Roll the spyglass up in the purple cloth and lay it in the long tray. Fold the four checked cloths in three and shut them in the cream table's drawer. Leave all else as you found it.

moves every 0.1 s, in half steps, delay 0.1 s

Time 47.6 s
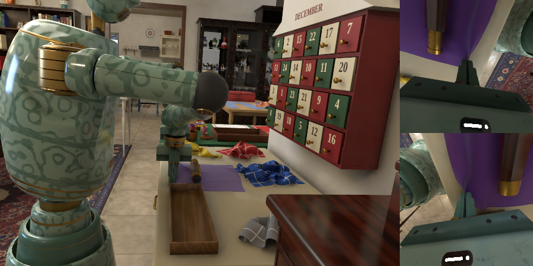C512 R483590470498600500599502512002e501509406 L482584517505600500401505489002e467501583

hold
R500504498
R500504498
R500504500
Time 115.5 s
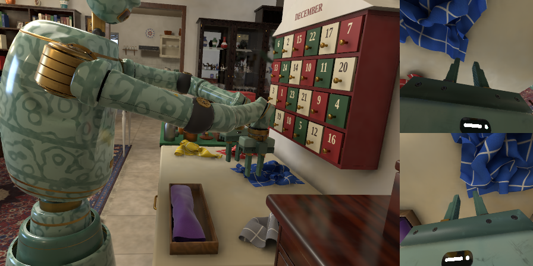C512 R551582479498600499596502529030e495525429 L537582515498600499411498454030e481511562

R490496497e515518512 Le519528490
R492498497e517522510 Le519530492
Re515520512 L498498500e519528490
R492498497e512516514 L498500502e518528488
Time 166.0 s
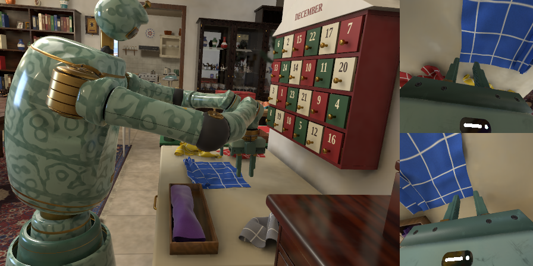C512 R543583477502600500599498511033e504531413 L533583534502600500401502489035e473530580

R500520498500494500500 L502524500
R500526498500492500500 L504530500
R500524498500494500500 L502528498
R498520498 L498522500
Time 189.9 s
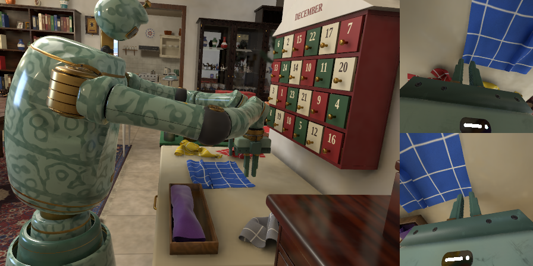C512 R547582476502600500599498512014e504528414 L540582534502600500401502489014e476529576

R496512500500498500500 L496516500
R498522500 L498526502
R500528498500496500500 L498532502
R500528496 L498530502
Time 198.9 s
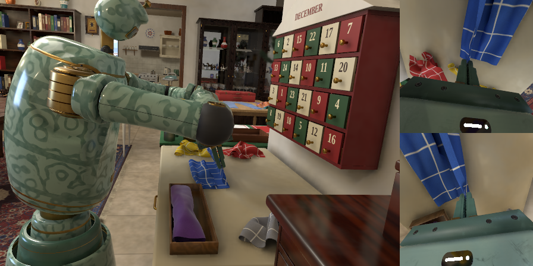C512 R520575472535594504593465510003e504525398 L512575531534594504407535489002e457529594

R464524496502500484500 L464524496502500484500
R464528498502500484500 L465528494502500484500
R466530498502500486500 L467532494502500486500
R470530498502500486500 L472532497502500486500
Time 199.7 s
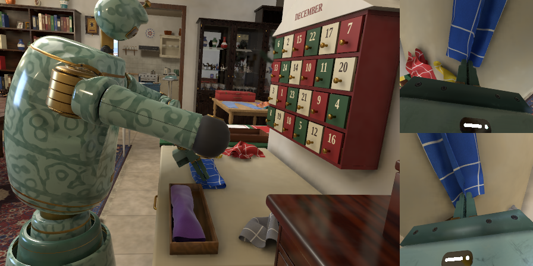C512 R510586471551586506585449510003e503532400 L501585530551586505414551490002e450538596

hold
L498502500
hold
hold
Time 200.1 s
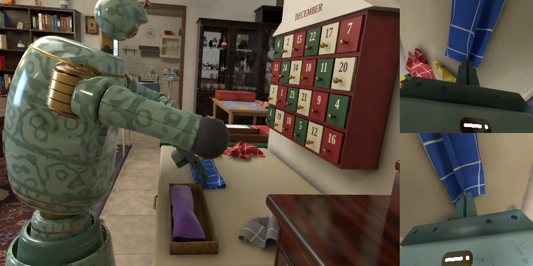C512 R510586471552586506585448509003e503532400 L501585530551586505415551490002e449538596

hold
R492502499500500504500 L494502497501500504500
R488504499499500508500 L490504497501500508500
R486506498499500510500 L488506497499500510500
R488506501499500508500 L490506497499500508500
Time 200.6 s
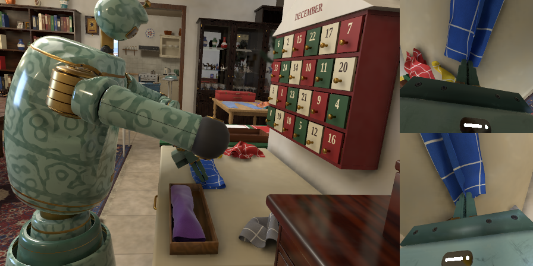C512 R509586471548587506587451510003e503532400 L500586530548588505413548490002e450538596

R490502501499500506500
L494502497500500502500
R496500500 L496500500
hold
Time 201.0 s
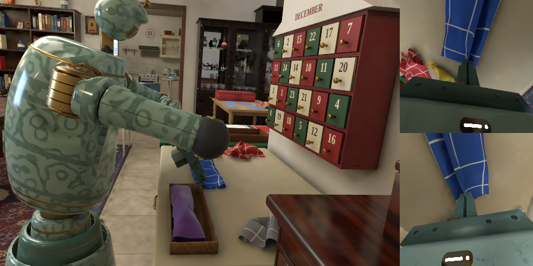C512 R509587471545589505589455510003e503532400 L500586530545589505411545490002e450537596

hold
hold
R494500501500500500509 L496500498500500500510
hold
hold
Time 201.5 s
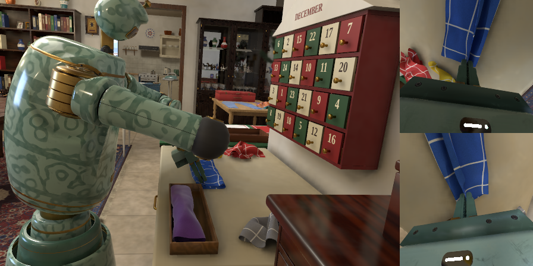C512 R509587471545589505589455510012e503532400 L500586530545589505411545490012e450537596

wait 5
L496502498
hold
L496502498
hold
hold
R492500499500500502500 L494502497500500502500
R488502499500500504500 L490502497499500506500
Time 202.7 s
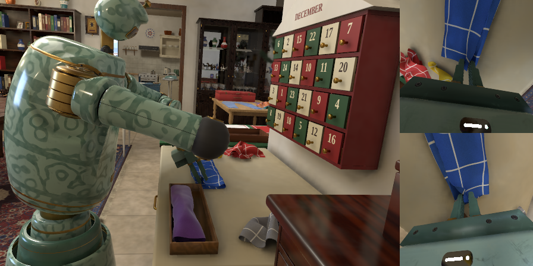C512 R509587471545589505589455510012e503532400 L500586530545589505411545490012e450537596

R482502498499500510500 L484502498501500510500
R474502497496500516500 L478504497500500516500
R470502496496500518500 L472504495498500520500
R466502498498500520500 L468502494497500522500
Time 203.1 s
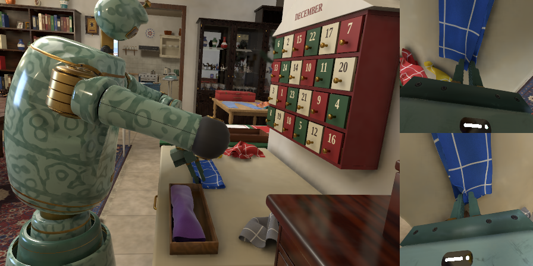C512 R505587471537593504592462511012e503531400 L496587529537593504408537490012e451536596

R464502498497500524500 L466500496497500522500
R464500496497500526500 L464500496497500524500
R466494496497500524500 L466496496497500524500
R470488496498502520500 L470488494497500522500
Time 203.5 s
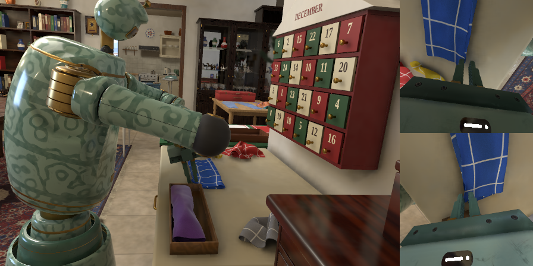C512 R498587470521598502597479511012e503530399 L490587529521598502403521489012e453533596

R476476499498500518500 L476476495500500518500
R480468500498500514500 L480470496500500514500
R486470498499500510500e500496496 L486472498499500510500
R490480499499500508500 L490480499499500508500
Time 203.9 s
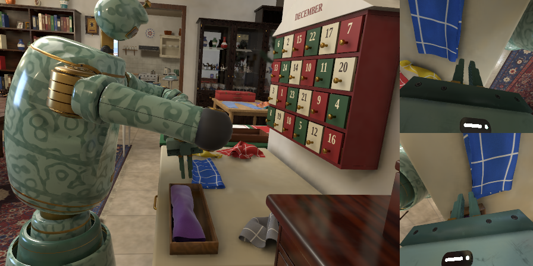C512 R494582469510599501599490511012e504525399 L486582528509600501401509489012e455528596

R494490501 L494488499
hold
hold
hold
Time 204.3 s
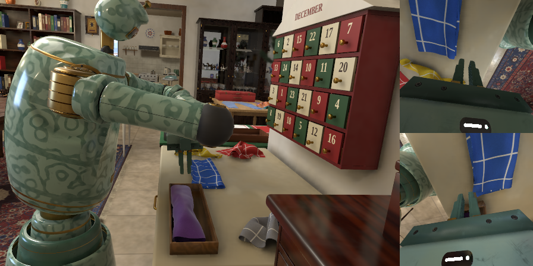C512 R494580469507600501599493511012e504525399 L485579528506600501401507489012e455527596

L500502498
L502502498 B499500500
L502500496 B497501500
R496500500 L504500497 B495502500
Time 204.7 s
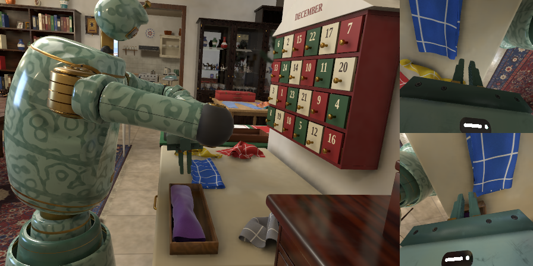C512 R493580469507600501599493511012e504525399 L485580528506600501401506489012e455527596

L509500495 B494502500
L513500496 B493503500
L515500494 B492503500
L517500494 B490504500
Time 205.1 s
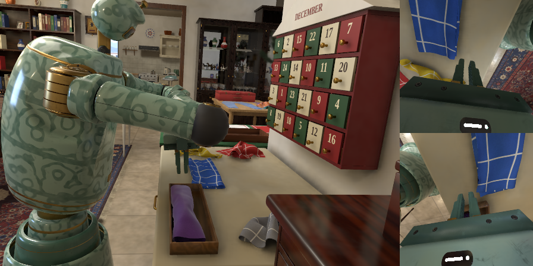C512 R490580470507600501599493511012e501525400 L485580528506600501401506489012e454527595

L519500492 B489504500
L521500491 B488505500
L523500491 B487505501
L525500491 B486505501
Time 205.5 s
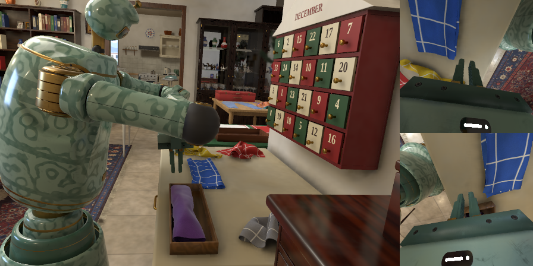C512 R485580472507600501599493511012e495525401 L485580528506600501401506489012e452528594

L525500491 B486505500
L528500489 B485506500
L530500490 B484506500
L530500490 B484506500
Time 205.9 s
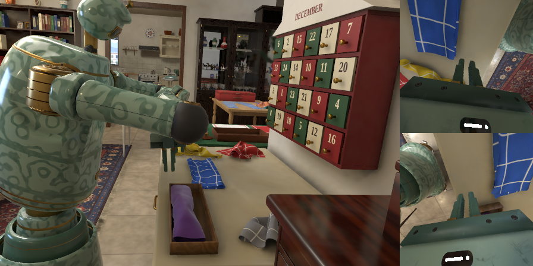C512 R478580473507600501599493511012e489525403 L485580528506600501401506488012e449528593

L530498490 B484506500
L532500490 B484506500
L530500490 B484506500
L528500489 B484506501
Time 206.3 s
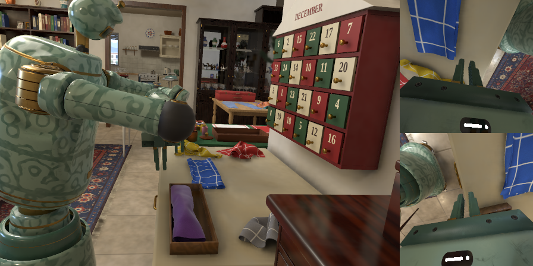C512 R471580475507600501599493511012e482525405 L485580528506600501401506489012e446528591

L527500491 B485506501
L525500491 B485506500
L525500491 B486505500
L523498491 B487505500
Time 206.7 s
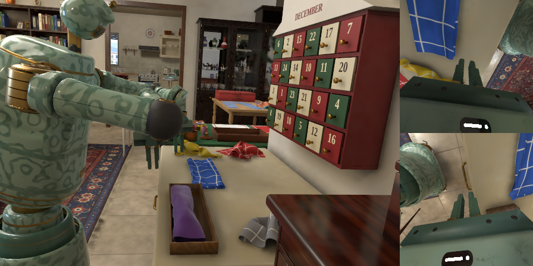C512 R465580477507600501599493512012e476525407 L484580528506600501401506488012e442528590

L521498491 B488505500
L519500492 B489504500
L517500494 B490504500
L515500494500502498500 B491503500
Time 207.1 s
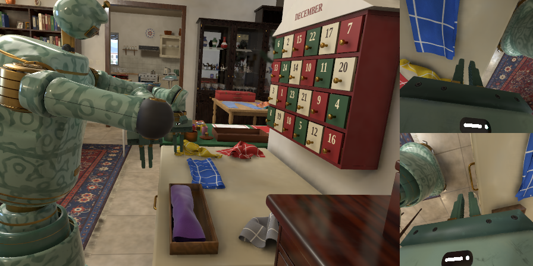C512 R460580478507600501599493512012e471525408 L484580528506600501401506488012e440528588

L513500496 B492503500
L509500495 B494502501
L506500497 B495502500
L504500499
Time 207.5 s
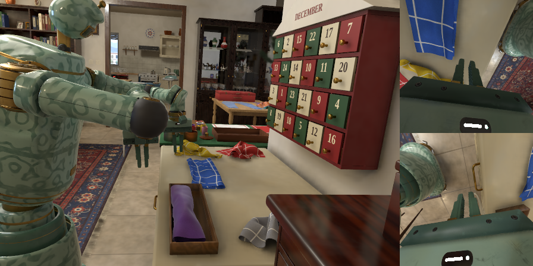C512 R457580479507600501599493512012e468525409 L484580528507600501401507489012e438529588

B498501500
L498500498
hold
hold
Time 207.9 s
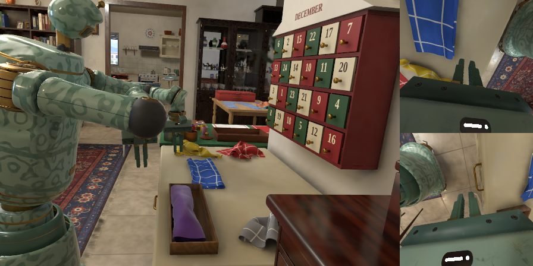C512 R457580479507600501599493512012e467525409 L484580528507600501401507489012e438529588

R498502498500500500514 L496500499
R499506496501500496500
R501512496501500490500
R507522493502500484500
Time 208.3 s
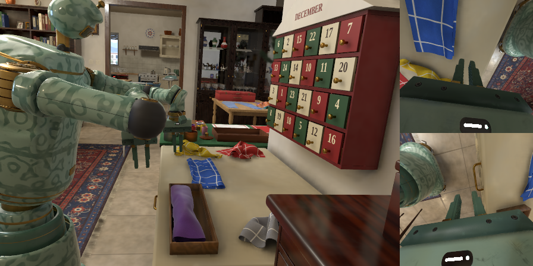C512 R457581479510599501599490512026e467525408 L484580528507600501401507489012e437529588

R511532491503500478500
R511538491503500474500
R511540493504500470500
R509542495504500470500
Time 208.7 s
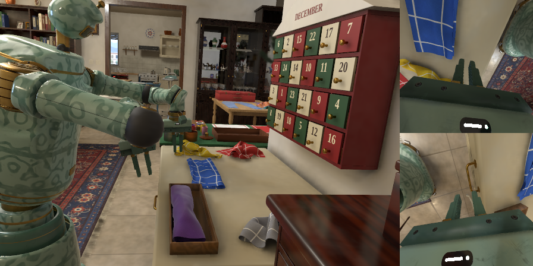C512 R460589477528596503595472511026e466531407 L484580528507600501401507489012e437529588

R506542499504500470500
R506544501504502472500
R506546501504502472500
R504546501504500472500
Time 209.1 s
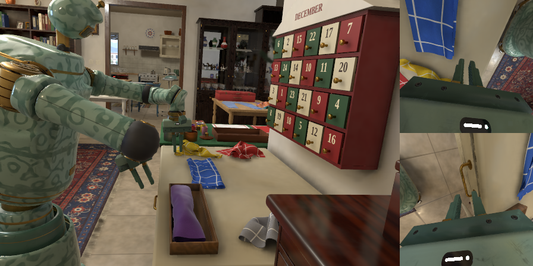C512 R463598476546588505588453510026e463541408 L484580528507600501401507489012e437529588

R502544500503498474500
R500534500503500480500
R498522500502500486500
hold
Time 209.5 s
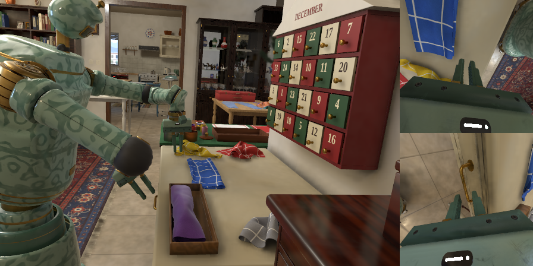C512 R464605477559580507580441509026e460549409 L484580528507600501401507489012e437529588

hold
hold
R496504499
R498508500
R502512500
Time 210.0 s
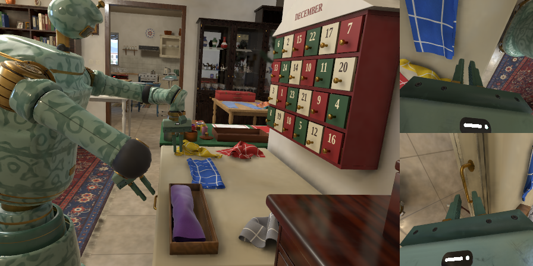C512 R464606477560580507579440509026e460550409 L484580528507600501401507489012e437529588

R504514501
R506518501
R506518501
R506518501
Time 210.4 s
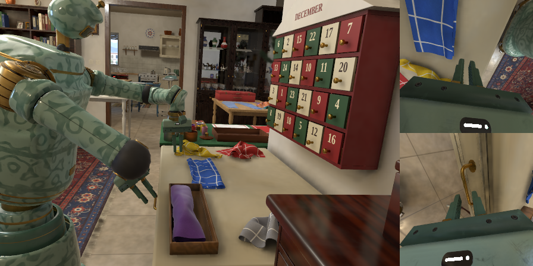C512 R466610477559580507580440509026e459550409 L484580528507600501401507489012e437529588

R506518501
R508518501
R508516501
R506512501
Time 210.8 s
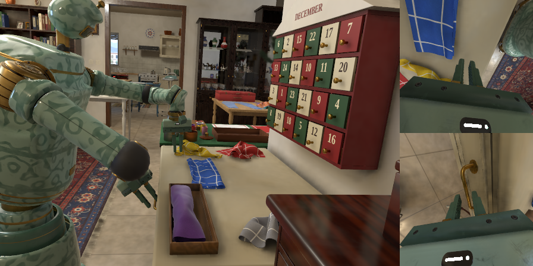C512 R469613477560580507579440509026e459551409 L484580528507600501401507489012e437529588

hold
R498504500
R496502499
hold
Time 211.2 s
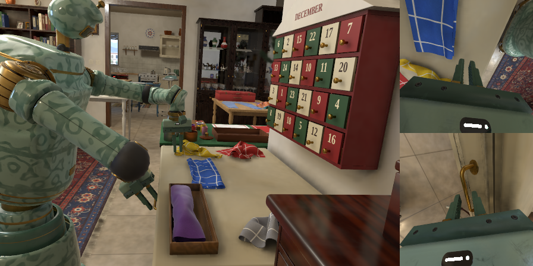C512 R470614477559580507580440509026e459551408 L484580528507600501401507489012e437529588

hold
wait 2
R496500499500500500474
hold
hold
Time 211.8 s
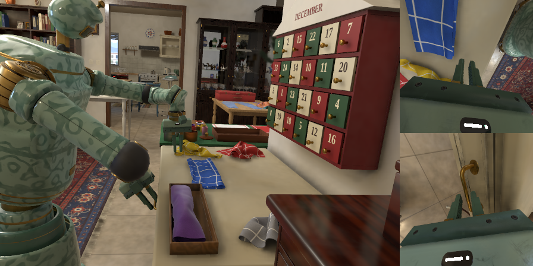C512 R470614477560580507579440509008e459551408 L484580528507600501401507489012e437529588

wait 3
R492504499
R488504498
R480504497499500504500
R474504497499500506500
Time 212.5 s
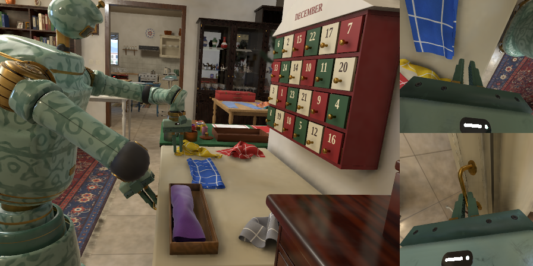C512 R469614477560580507579440509008e459551408 L484580528507600501401507489012e437529588

R474504497499500508500
R474504497
R478504497499502506500
R482504498
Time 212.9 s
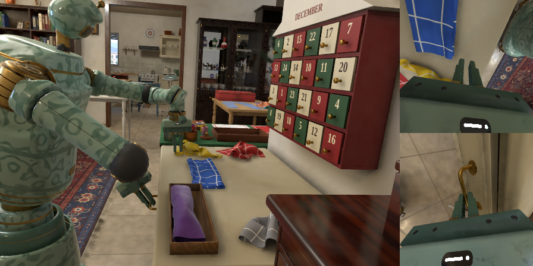C512 R466614477557582507581442509008e458552408 L484580528507600501401507489012e437529588

R488504498
R490504499500500502500
hold
hold
R486504498499500506500
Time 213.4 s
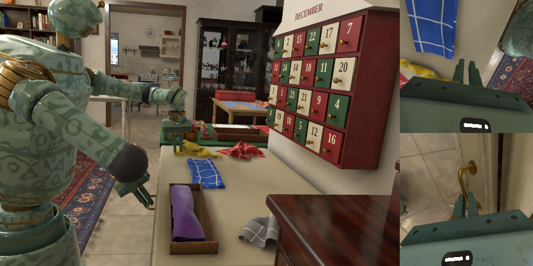C512 R465614477556582507582443509008e458552408 L484580528507600501401507489012e437529588

R476504497499500510500
R462504495498500514500
R450506494497500520500
R442506493497500524500
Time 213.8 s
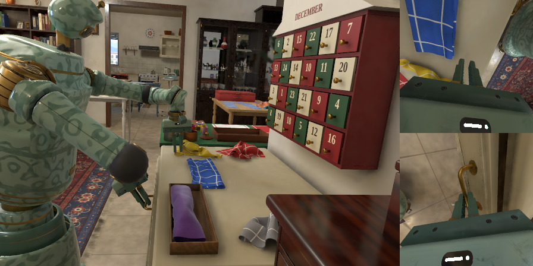C512 R461614476552585506585448510008e458552408 L484580528507600501401507489012e437529588

R439506492496500528500
R439506492496500530500
R440506492496502530500
R440506492496502530500
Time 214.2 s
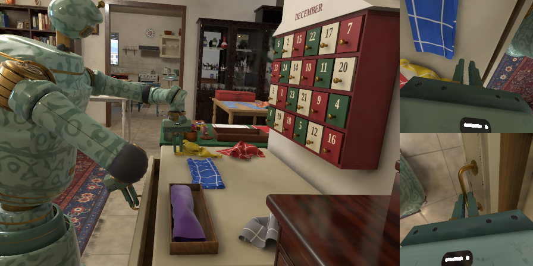C512 R449614475534594504593466511008e458552408 L484580528507600501401507489012e437529588

R440506492496500530500
R440506492496500528500
R441504490496500528500
R441504490497500526500
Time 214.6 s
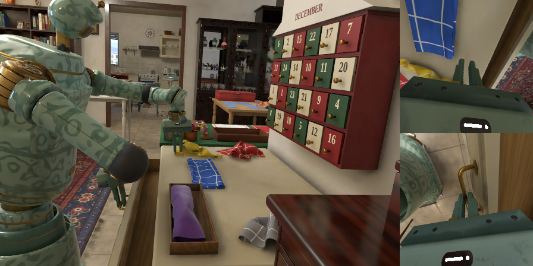C512 R439614474515599502598485512008e458552408 L484580528507600501401507489012e437529588

R441504490497500522500
R441504490495502522500
R443504491495500520500
R455504492498500516500
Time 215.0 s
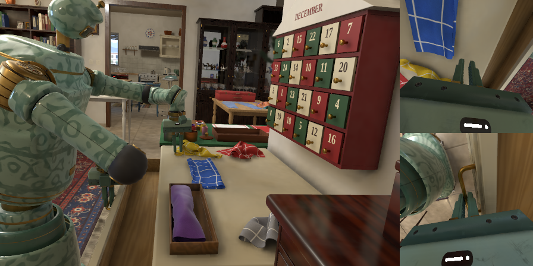C512 R428614473500600500599500511008e458553409 L484580528507600501401507489012e437529588

R469504494498500512500
R482504496
hold
hold
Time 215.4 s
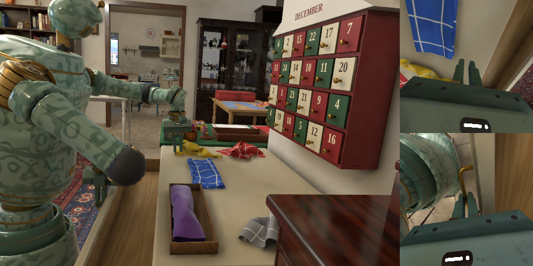C512 R423614472493600500599507512008e457554409 L484580528507600501401507489012e437529588

hold
R494506497 L498502500
Re491494489 L498504500e504510484
Re484488486 Le499504480
Re476484483 L496500498e495498477
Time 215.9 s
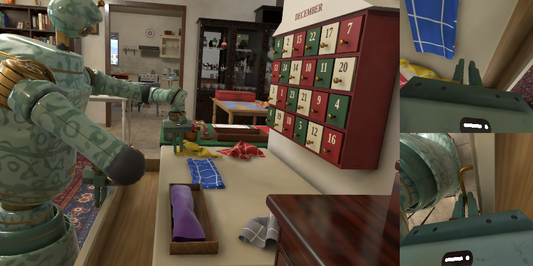C512 R423614472493600500599507512008e456553408 L484580528507600501401507489012e437528587

Re472480484 Le493496475
Re473478487 Le493496475
Re477480489 L496500499e493496477
R494504497e483482492 L496498499e497498477
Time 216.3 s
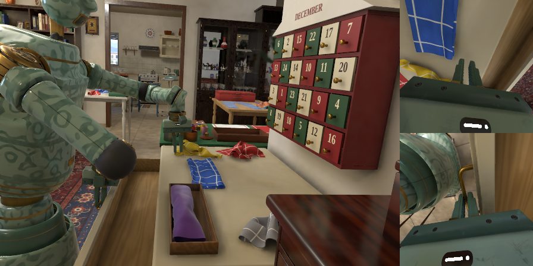C512 R423615472493600500599507512008e451548406 L483580528506600501401507489012e434525585

Re489488495 Le501500480
hold
hold
hold
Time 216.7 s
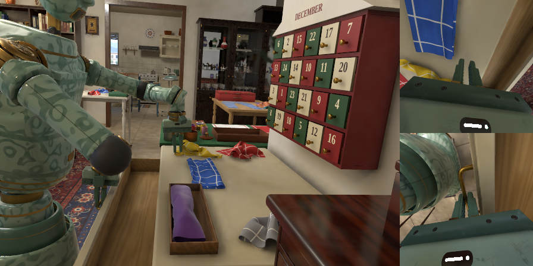C512 R423615472493600500599507512008e449547406 L483580528506600501401507489012e433524585

R492504497
R488504496
R480504495
R474504495
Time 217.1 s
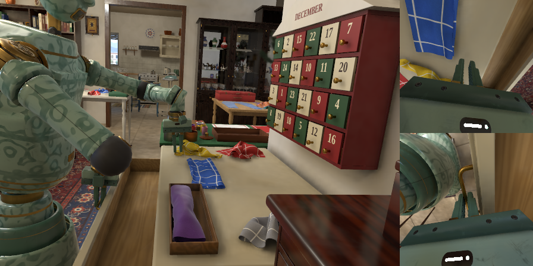C512 R422615472493600500599507511008e449547406 L484580528507600501401507489012e433524585

R470504494
R470502494
R474504495
R482504496
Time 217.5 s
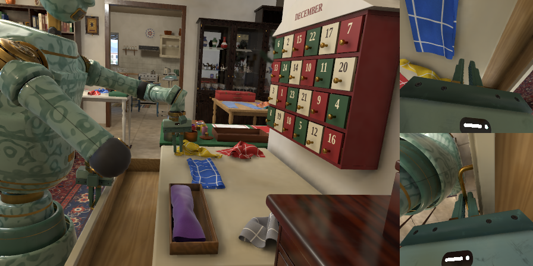C512 R418615472493600500599507511008e448549407 L484580528507600501401507489012e433524585

R488504496
hold
hold
R492504497498500500510
R492504497498500500509
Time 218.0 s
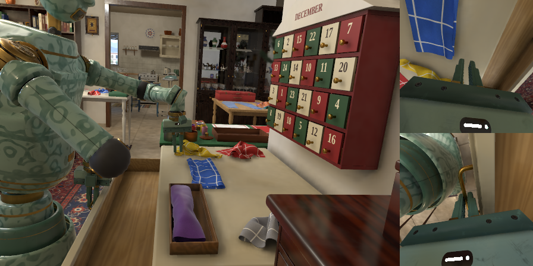C512 R417615472493600500599507511008e448549407 L484580528507600501401507489012e433524585

hold
R498500500
hold
hold
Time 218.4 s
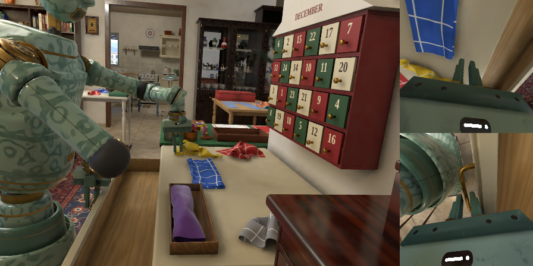C512 R417615471493600499599507511017e448549407 L484580528507600501401507489012e433524585

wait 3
R496498499
R496494499
R496486498
R497480496
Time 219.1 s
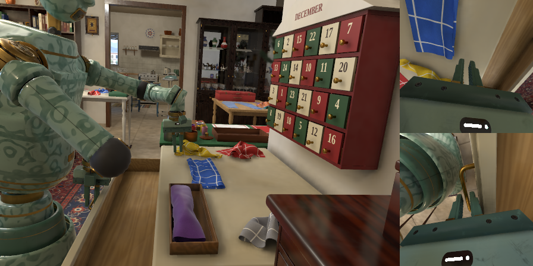C512 R417613471493600499599507511017e449548407 L484580528507600501401507489012e433524585

R497474492500500502500
R500470488499500506500
R501466478497500508500
R504462472497500510500
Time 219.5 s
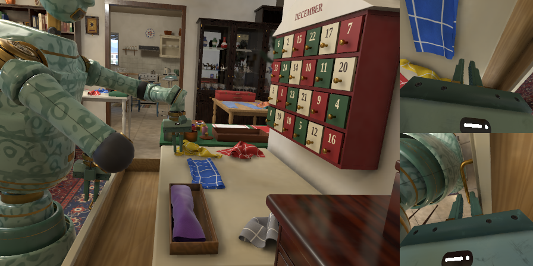C512 R417607468490599499599510511017e451544405 L484580528507600501401507489012e433524585

R507460475496500512500
R515458480496500512500
R524458489497500510500
R533456496497500508500
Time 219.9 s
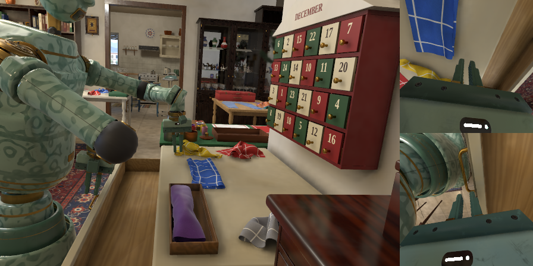C512 R421597464482598497598518511017e454535399 L484580528507600501401507489012e433524585

R546456502
R556458507500500498500
R565460508501500494500e507466489
R569462509501500492500
